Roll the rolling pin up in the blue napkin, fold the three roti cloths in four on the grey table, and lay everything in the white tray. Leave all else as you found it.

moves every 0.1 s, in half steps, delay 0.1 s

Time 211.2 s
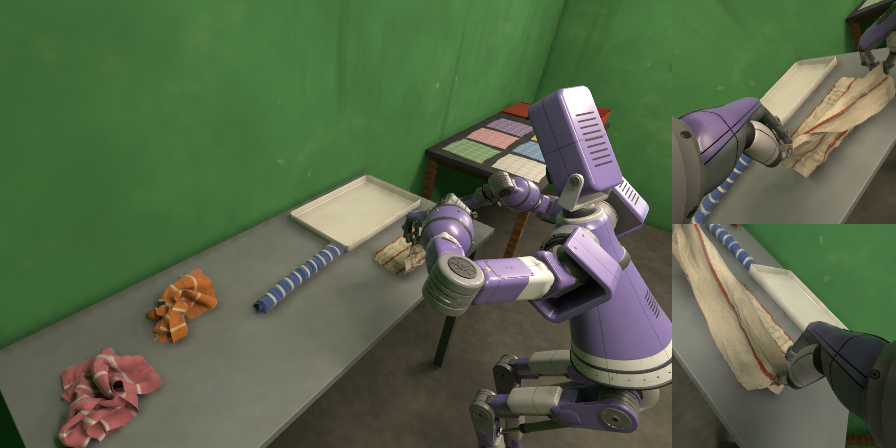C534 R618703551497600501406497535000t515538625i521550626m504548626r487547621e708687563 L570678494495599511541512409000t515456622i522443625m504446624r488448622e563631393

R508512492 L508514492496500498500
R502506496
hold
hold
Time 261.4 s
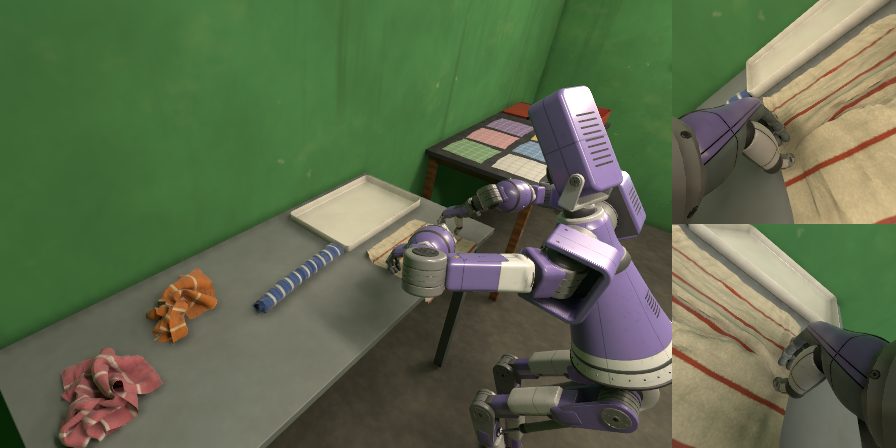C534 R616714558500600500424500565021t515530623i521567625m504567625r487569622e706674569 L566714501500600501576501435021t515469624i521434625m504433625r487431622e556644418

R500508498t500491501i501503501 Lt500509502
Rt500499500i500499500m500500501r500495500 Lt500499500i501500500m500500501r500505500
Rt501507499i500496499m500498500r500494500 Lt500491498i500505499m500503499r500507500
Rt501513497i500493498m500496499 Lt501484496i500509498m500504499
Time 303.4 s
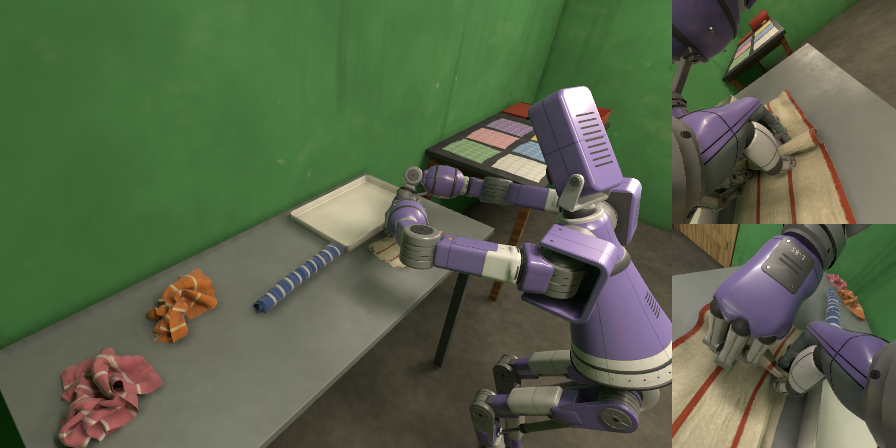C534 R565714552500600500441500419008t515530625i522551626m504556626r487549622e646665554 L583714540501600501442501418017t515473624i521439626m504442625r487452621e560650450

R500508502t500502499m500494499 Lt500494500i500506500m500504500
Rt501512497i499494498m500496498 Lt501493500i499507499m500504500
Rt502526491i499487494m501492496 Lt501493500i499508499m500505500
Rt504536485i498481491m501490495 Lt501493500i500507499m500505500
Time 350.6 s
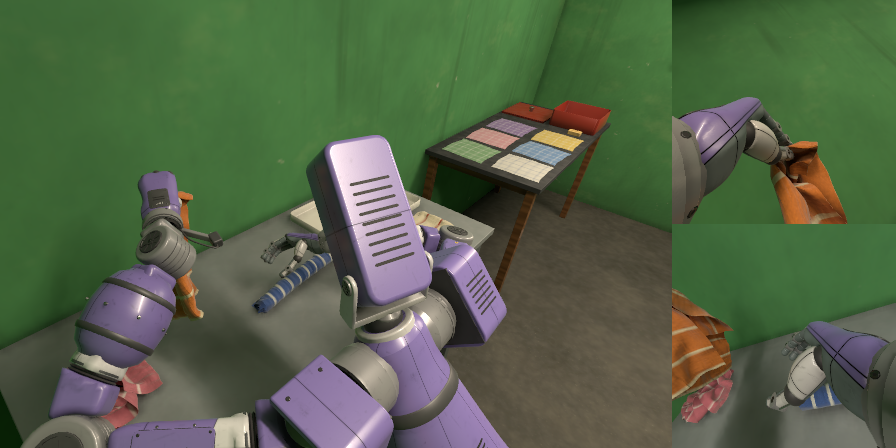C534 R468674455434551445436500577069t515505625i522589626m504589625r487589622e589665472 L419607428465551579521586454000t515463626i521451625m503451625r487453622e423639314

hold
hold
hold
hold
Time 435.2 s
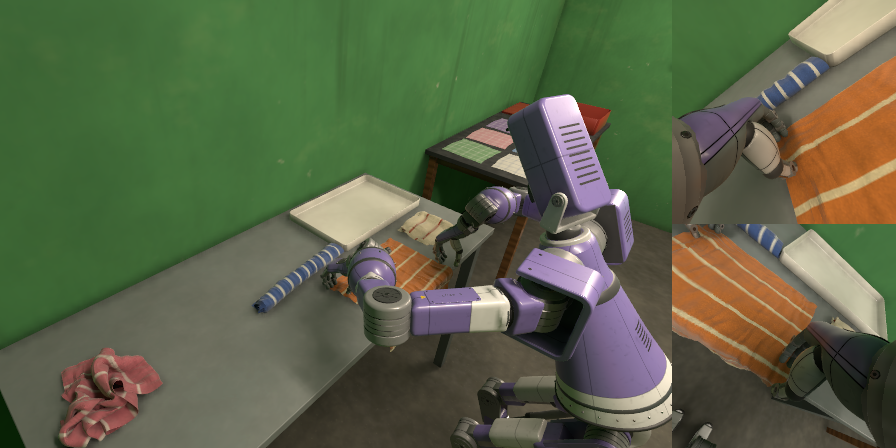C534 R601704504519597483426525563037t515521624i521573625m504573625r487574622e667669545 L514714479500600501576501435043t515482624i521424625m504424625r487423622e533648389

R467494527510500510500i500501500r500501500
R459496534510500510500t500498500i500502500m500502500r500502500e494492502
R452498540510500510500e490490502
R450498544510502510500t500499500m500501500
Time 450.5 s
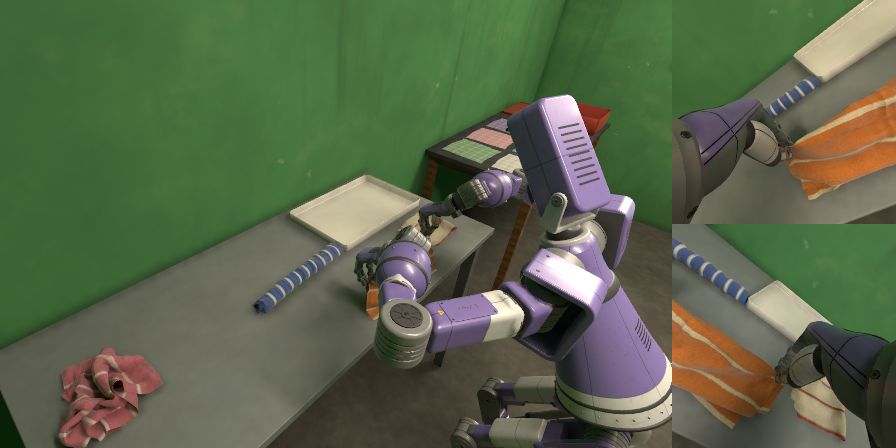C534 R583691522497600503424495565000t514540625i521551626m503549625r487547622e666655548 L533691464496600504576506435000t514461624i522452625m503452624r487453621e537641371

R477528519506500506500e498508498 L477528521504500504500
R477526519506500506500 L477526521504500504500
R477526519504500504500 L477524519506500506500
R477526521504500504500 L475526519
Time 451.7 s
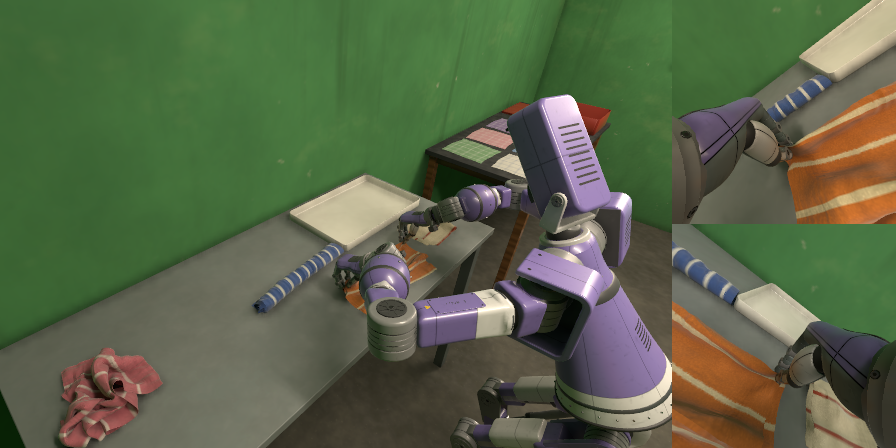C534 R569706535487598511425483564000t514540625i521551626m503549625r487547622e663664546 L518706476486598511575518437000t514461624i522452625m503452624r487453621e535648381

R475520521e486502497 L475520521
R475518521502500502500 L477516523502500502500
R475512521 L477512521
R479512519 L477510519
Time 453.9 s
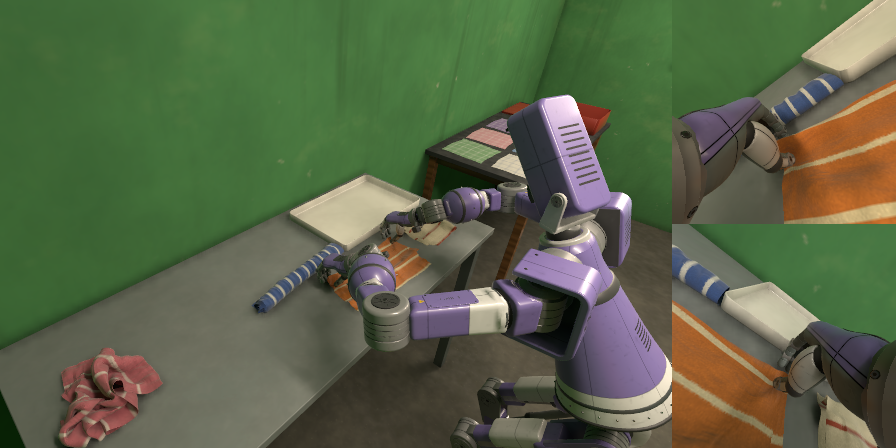C534 R558712544484598513425479563021t515529624i521565625m504564625r488564621e657665544 L508712485484598514575521437022t515471624i521434625m504435625r487435621e533652389

hold
Rt500499500i500501500r500501500 Lr500499500
R500496500m500501500 L500498500
R500492500t500497500i500503500m500502500r500502500 L500492500498502498500t500502500i500498500m500498500r500498500
R500484500r500502500 L498484500
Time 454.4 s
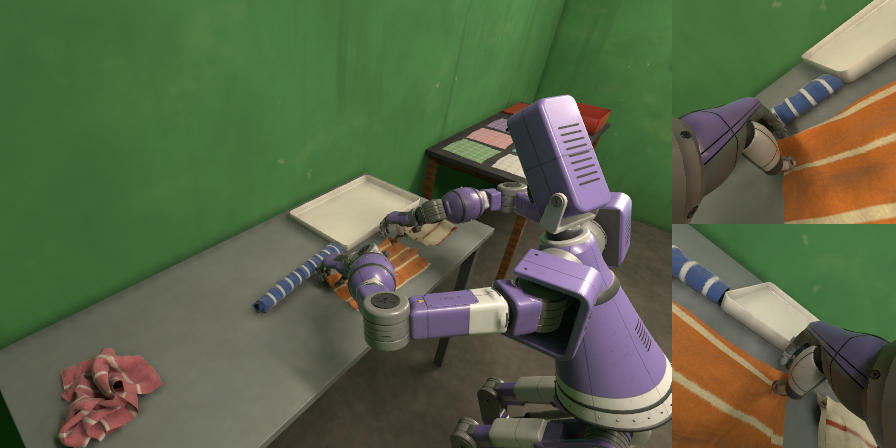C534 R558712544484598513425479563026t515526624i521567625m504568625r487568621e657665544 L508712485484598514575521437026t515474624i521432625m504432625r487432621e533652389

R500478500498498498500t500496500i500503500m500503500r500503500 L498478500498502498500t500503500i500498500m500498500r500498500e498478500
R502474500498496498500 L500476500498504496500t500503500i500498500m500497500r500497500e498476500
R502472500498496498500t500497500i500503500m500503500r500503500 L500472502496506496500i500498500e500482498
R504474500496494498500 L500474500496506496500t500503500i500497500m500497500r500497500e500486496
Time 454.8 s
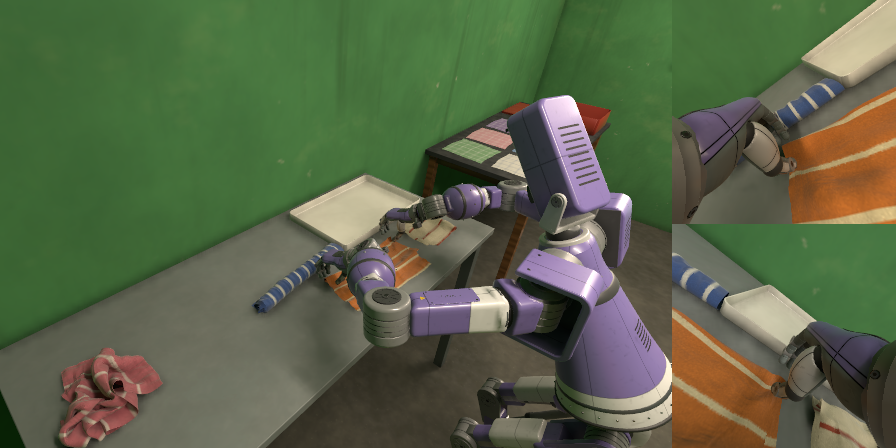C534 R558708544485598512424481563033t515522624i521571625m504571625r487571622e657663545 L508708485486598513574519435032t515477624i521430625m504430625r487429621e533648389

R506476500496494496500t500498500m500502500r500502500 L498474500498506498500
R512482498498490496500 L500478496498508498500t500504500i500496500m500497500r500497500
R514476497498488498500t500498500i500501500m500502500r500502500 L502474496496512498500t500502500i500498500
R520482493498486496500r500501500 L504478492496514498500t500504500i500496500m500496500r500496500
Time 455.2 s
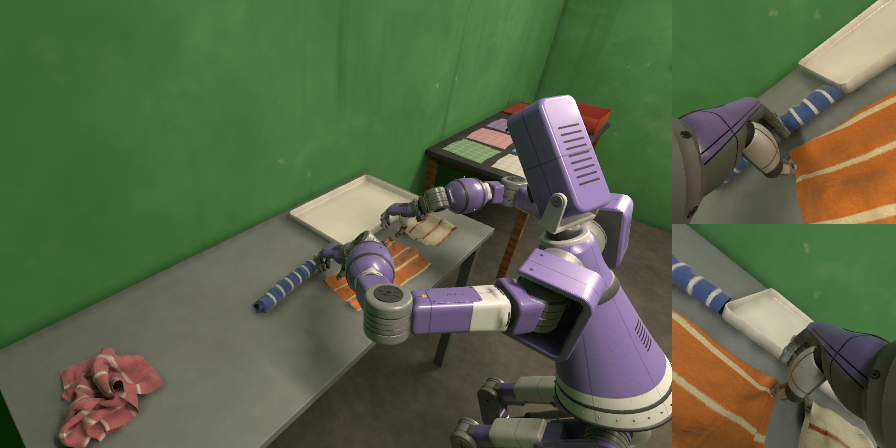C534 R559703544487599510421483559038t515520624i521573625m504573625r487574622e659660546 L508703485489599511571516431038t515480624i521427625m504427626r487426621e533646388

R526482493498482496500i500502500r500501500 L506478490496516498500t500502500i500498500m500498500r500498500
R532482491498478496500 L509478486496518498500t500504500i500496500m500496500r500496500
R536482491498476496500t500499500m500501500r500501500 L511478484496520498500t500502500i500498500m500498500r500498500
R542484490498474494500 L511480484498522496500t500504500i500496500m500496500r500496500
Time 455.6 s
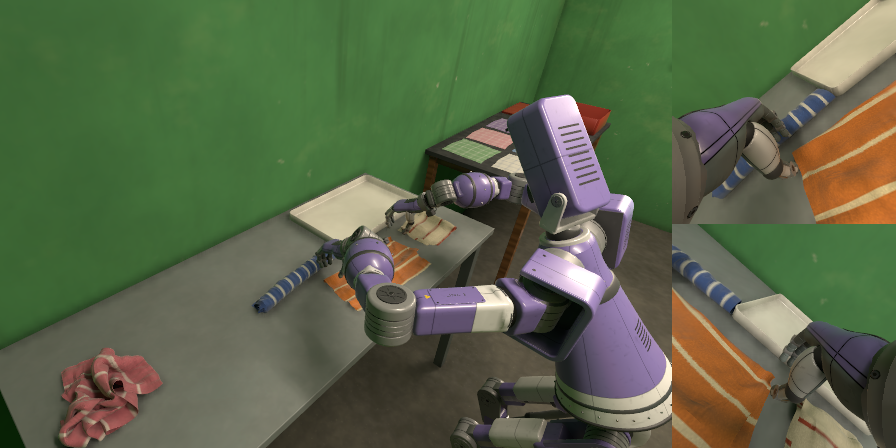C534 R565699542488599507414486549040t515519624i521575625m504575625r487575622e665657547 L509698483491599510563513423045t515483624i521423625m504423626r487423621e534643385

R546484490498472494500i500501500m500501500r500501500e554474506 L513480482498526496500t500502500i500498500m500498500r500498500
R551486488496470494500r500501500 L513482478498528498500t500504500i500496500m500496500r500496500
R555488486496468494500t501499500m500501500 L515482477496530498500t500502500i500498500m500498500r500498500
R559488484498464494500 L517482477496530498500t500505500i500496500m500496500r500496500e507486474
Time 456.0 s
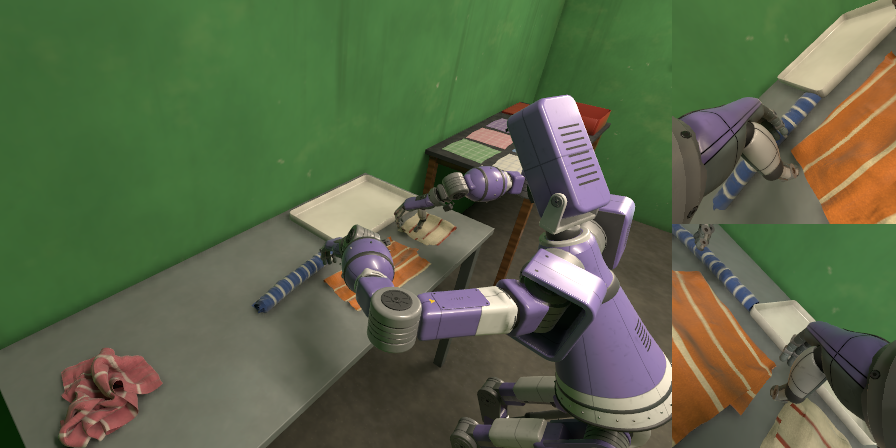C534 R574696540491599504406490531042t514518624i521576625m504576625r487576622e675653549 L512694479495599509549511413052t515486624i521419625m504419626r487419621e535641379

R563490484498462494500 L517484475496532498500t500502500i500498500m500498500r500498500
R561492484498462494500 L519486477496532498500t500504500i500497500m500497500r500497500
R555496484498466494500 L517490479498530498500
R543496488498474496500 L511492484498524500500i500498500m500498500r500498500
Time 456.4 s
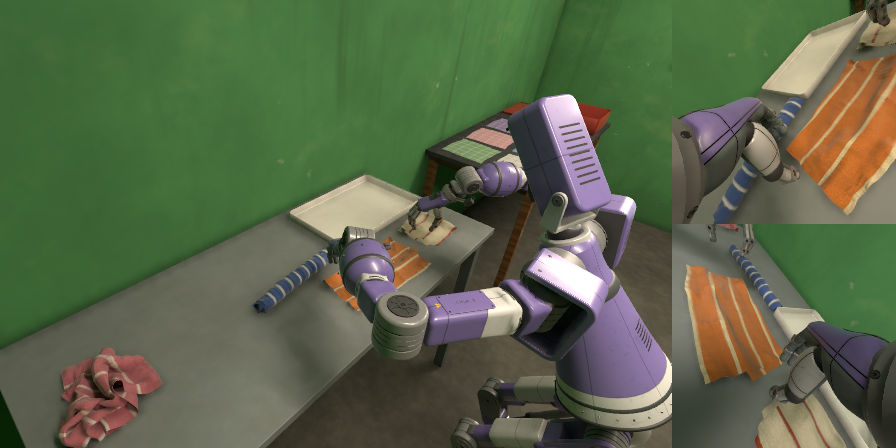C534 R585694537494600502401493509043t515518624i521576625m504576625r487576622e687650548 L515691475497600508531508405059t514490624i521416625m504416626r487416621e536639374

R528498491498482498500 L507496486498516500500
R514500497498490498500 L504498494
hold
hold
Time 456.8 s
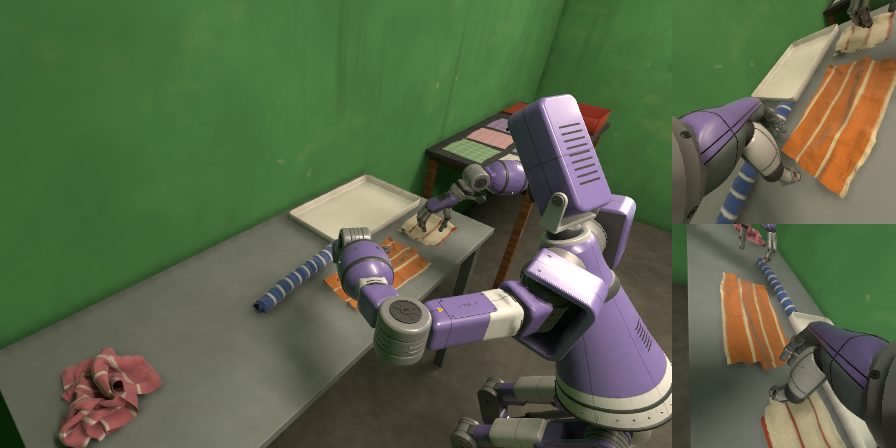C534 R593694535496600500400496492043t515518624i521576625m504576625r487576622e693649547 L517690472499600507517507402063t514492624i521414625m504414626r487414621e537640372

hold
R498500498500504500500 L502502498500506500500
R498502494500508500500t500501500 L504504496500512500500t501499500i500502500m500502500r500502500
R494504488500512498500t500500501m500499500 L508506494498520500500t501495500
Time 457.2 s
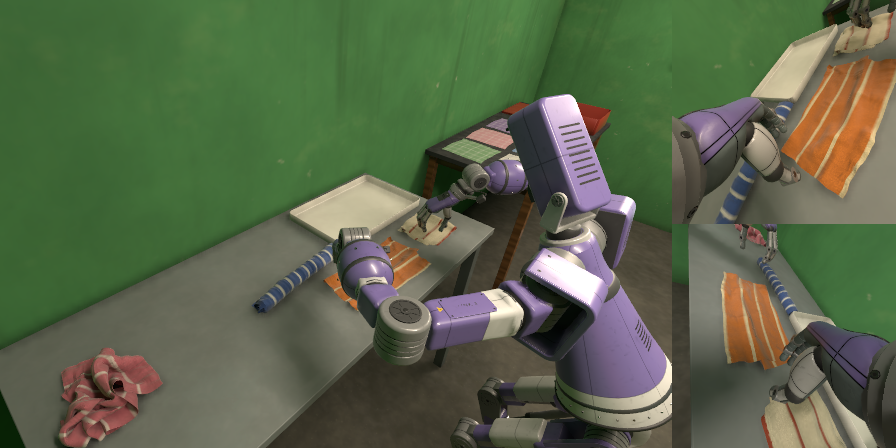C534 R593694535496600500400496493043t515518624i521576625m504576625r487576622e693649547 L518690472499600507515507401063t514492624i521414625m504414626r487414621e537640372

R493506484500516498500i500501500m501500500r500499500 L510510492498526500500t500497500m500502500
R491506482500520498500t500504500i500498500m500499500 L514512493498532500500t500495500i499503500m500502500r500502500
R491508482500522498500t500501499i500499500m500499500 L514516491498536500500t500487499i499508499m500505499r500504500
R489510480500524498500t500505499 L516516491498536500500t500499500i500501500m500501500
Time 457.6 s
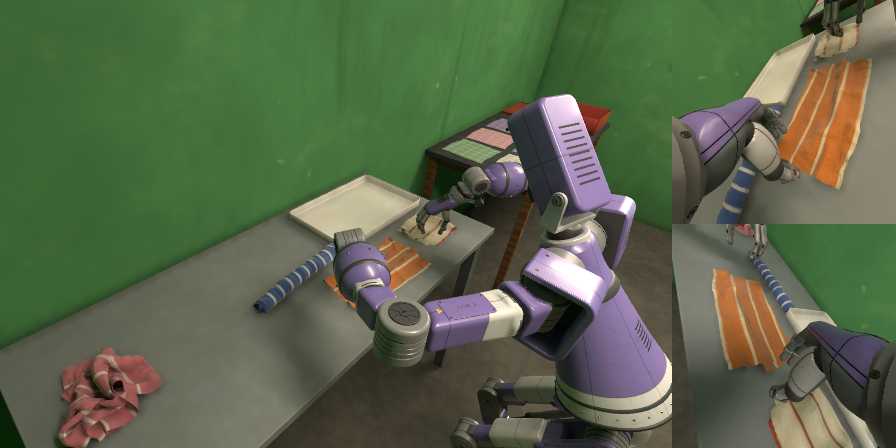C534 R592695532497600500400497504043t515518625i521576625m504576625r487576622e691650547 L520692470500600505498505400057t515488624i521417625m504416626r487416621e537641372

R489512480500524498500t500499500i500499500m500499500r500499500 L516518491496536500500t500492500i500505500m500504500r500503500
R487514477500524498500 L516520491496536500500t500504500i500500501m500502500e495504514
R489516480500522498500t500499500m500499500 L514520491498534500500t500501500i500502500r500503500
R489516480500522498500t500504500 L512520492498532500500m500502500
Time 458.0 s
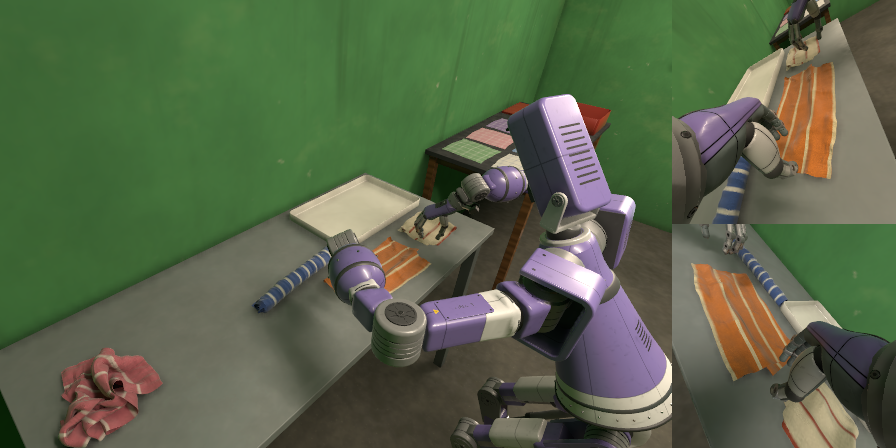C534 R590697528499600500402499520039t515520624i521574625m504575625r487575622e686652548 L523696468501600503472503404045t515481624i521422626m504420625r487420621e536643375

R489516480500522500500t500501500m500499500r500499500e468506503 L514522493498532500500t500500501i500502500m500503500
R487518479500522500500t500503500i500499500 L514524493498532500500t500496500i500503500m500501500r500501500
R489520482500522498500t500499500 L512524492498530500500t500498500i500502500m500502500r500502500
R489522480500524498500 L514524493500532502500t500495499i500503500m500502500
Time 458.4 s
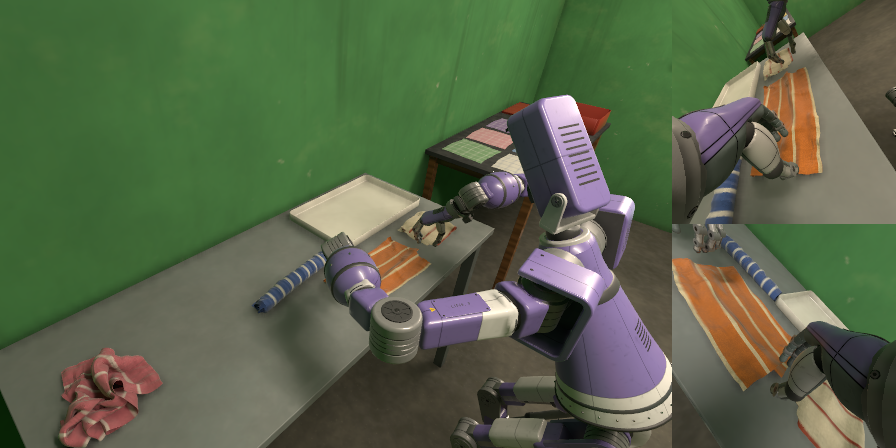C534 R587700524499600500407499535037t515522624i521574625m504574625r487574622e679653548 L526700466502600502451502413045t515483625i521423626m504423625r487422621e535645377

R487524477500526500500m500499500r500499500 L514526493500532502500t500499500i500501500r500502500
R485526475500526500500 L514528493498532500500t500501500
R485530477500526500500 L514530495498532500500t500501500r500501500
R489530484500520498500 L510528494500526500500m500501500e497508518
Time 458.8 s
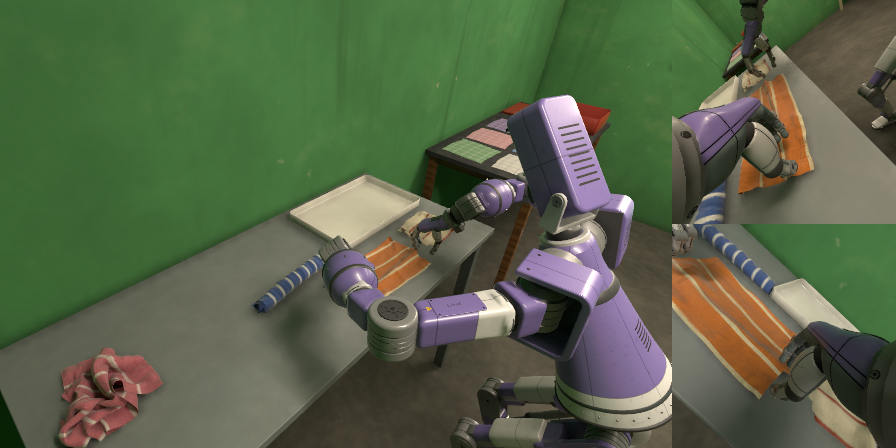C534 R585705519500600500414500552037t515521624i521573625m504573625r487573622e670658548 L529705465501600501433501426040t515480624i521426626m504425625r487424621e535648381

R493528486500514500500 L508528496500518500500e497506516
R494524492500508500500 L504524498500510502500e498504512
R498522496 L502522498
R498516500 L500514498
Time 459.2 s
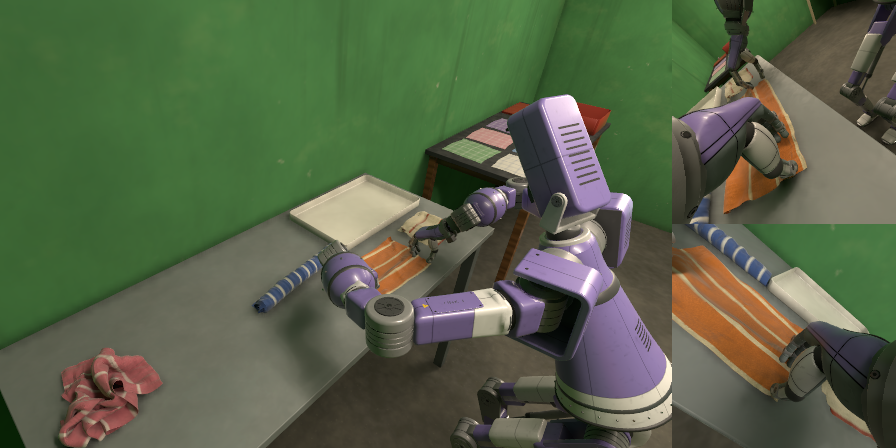C534 R583711516500600500421500561036t515521624i521573625m504573625r487573622e664662546 L531711464501600500423501436040t515480624i521425626m504426625r487425621e534650384

R500512500 L500512498
R500508500 L500508500
R500506500 L500506500
hold
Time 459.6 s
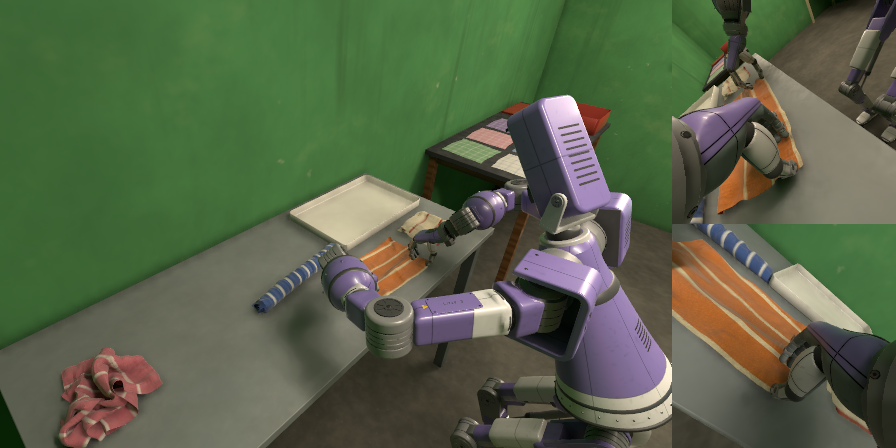C534 R583714516500600500421500561036t515521624i521573625m504573625r487573622e664664546 L531713464501600501423501436040t515480624i521425626m504426625r487425621e534651384

hold
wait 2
R500504500 L500504500
R500506500 L500508500
R500508500 L500508502
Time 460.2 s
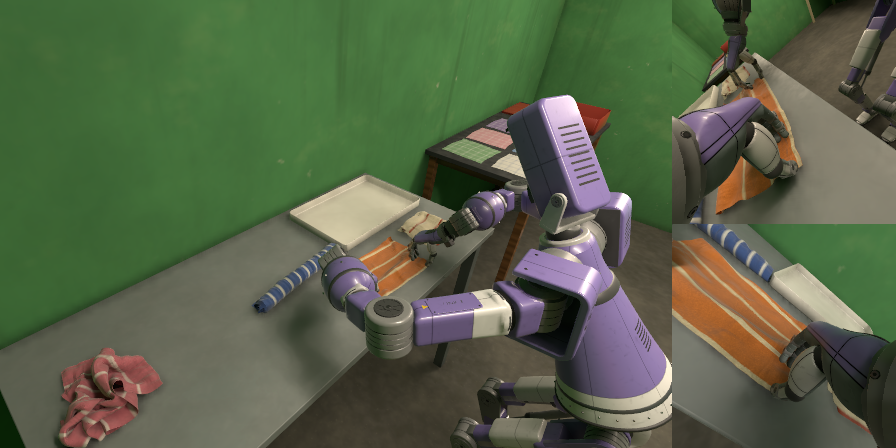C534 R583714516500600500421500561036t515521624i521573625m504573625r487573622e664664546 L531714464501600501423501436040t515480624i521425626m504426625r487425621e534651384

Rr500498500 L500508500
R500508500t500505499i500498500m500499500r500495500
Rt501509499i500496500m500498500
Rt501511498i500495499 Lm500499501
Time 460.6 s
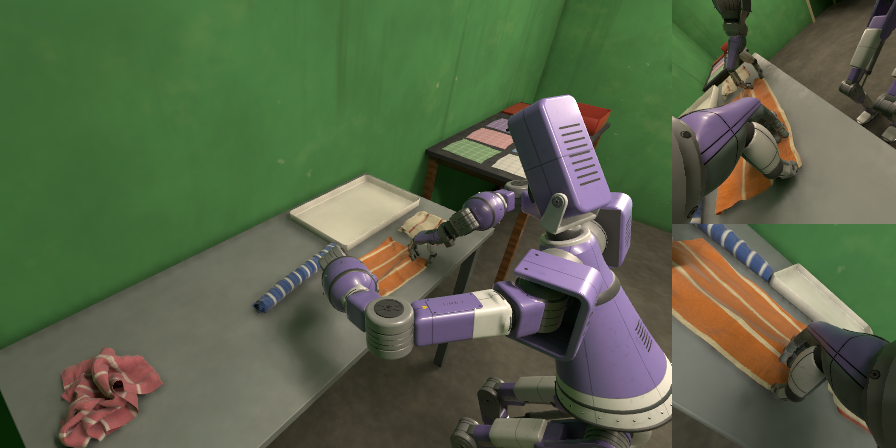C534 R583714516500600500421500561034t515522624i521572625m504572625r487570622e664664546 L531714464500600501423501436040t515481624i521426625m504426625r487425621e534651384

Rm500498500
R502508498t500503500i500497500m500498500r500498500
Rt499498501i500500501 Lt500500501
Rr500498500
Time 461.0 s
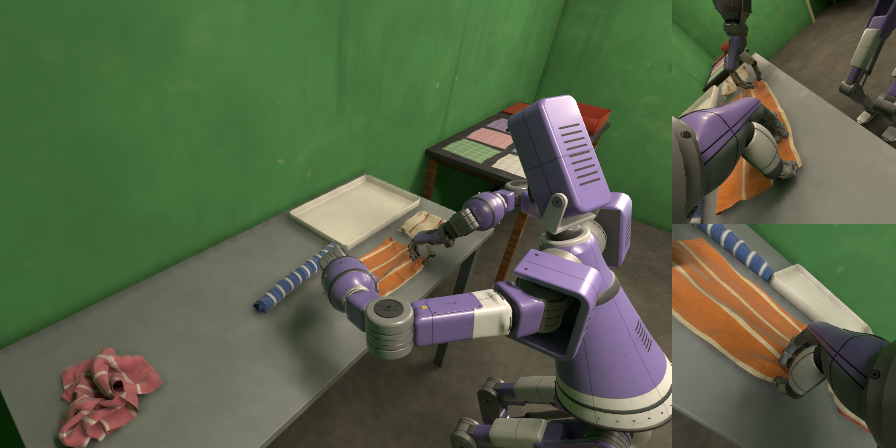C534 R582715516500600501421499561022t516532623i521568624m504569624r487567622e664664546 L531714464501600501423501436040t515481624i521426625m504426625r487425621e534651384

Rt500502500i500497500m500498500r500498500 Lt500497500i500504500m500503500r500504500
Rt501513496i500491498m500495499r500498500 L500508502t500494500i500505500m500505500r500505500
Rt502524491i500485496m500491498r500498500 L502508502i500505500r500505500
Rt503524490i500485495m500491498r500498500 L504508502i500505500m500505500r500505500
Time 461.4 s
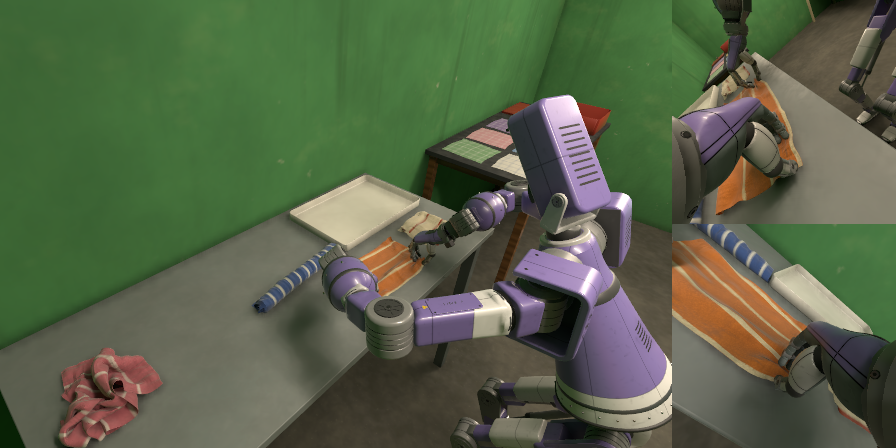C534 R583715516500600500421499561011t516538621i521563624m504566624r487565621e664664546 L531714464500600501423501436035t515479625i521429625m504429625r487429621e534651384

Ri499489497m500493499r500497500 L506508502t500494500i500505500m500505500r500505500
Ri499490497m500495499r500496500 L506506504t500494500i500506500m500505500r500505500
R500506500t501513494i499488496m500496499r500496500 L506506504t500494500i500506500m500505500r500505500
Rt502514494i500487496m500496499r500496500 L506508504t501493499i500506500m500505500r500505500
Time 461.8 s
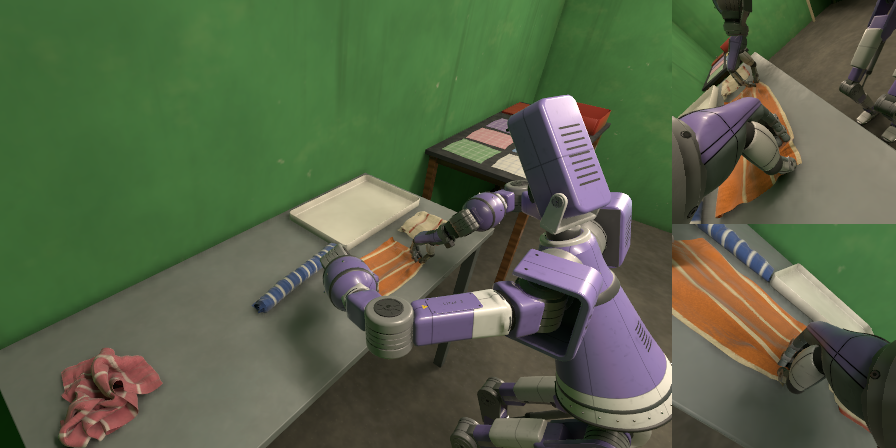C534 R583715516500600500421500561000t516546619i520559623m504558622r487561622e664664546 L532714465500600501423500436024t514475625i521435626m504435625r487435621e534651384

Rt502515494 L506508504500500498500t501493499i500506499m500505500r500505500
Ri500486495m501496499r500498500 L506508504i500506499m500505500r500505500
Rt502516492m501496499r500498500 L504506504t500495500i500505500m500504500r500505500
Rt502517492i499485495m500495499r500498500 L504506504m500504500r500505500
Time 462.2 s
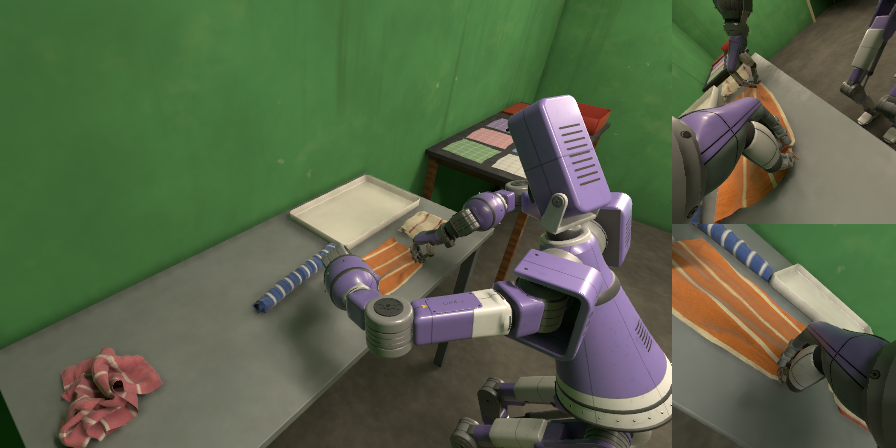C534 R583715516500600500421500561000t517547619i521559624m504556623r487558622e664664546 L533714466501600501423501436012t515469624i521442625m504442625r487441622e534652385

Rr500498500 L506506504t500495500i500504500m500504500r500505500
L506508504t500494500i500505500m500504500r500505500
Rt502518491i498484494m501495498r500498500 L506508504t500493500i500505500m500505500r500505500
R500508500500500500500t502519491i498483494 Lt500493499i500505499m500505500r500505500
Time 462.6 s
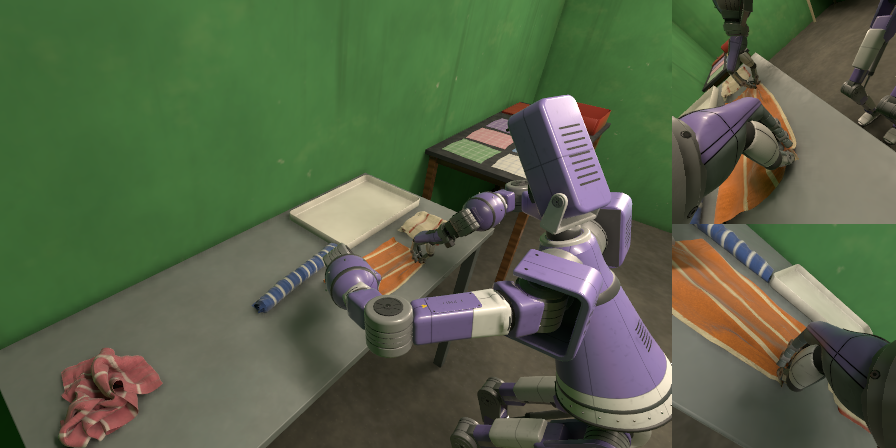C534 R583715516500600500421499561000t517547620i521558624m504555623r487556622e664664546 L534714466500600501423501436005t515466625i521447626m504446625r487447622e534652385

L504508502t500491499i500506499m500505500r500506500
Rm500495498r500499500 Lt501491499m500505500
R502508502t503520490i500482493m500494498r500498500 L502506502t501493498i500502499m500501499
Lt502479492i499510496m501505497
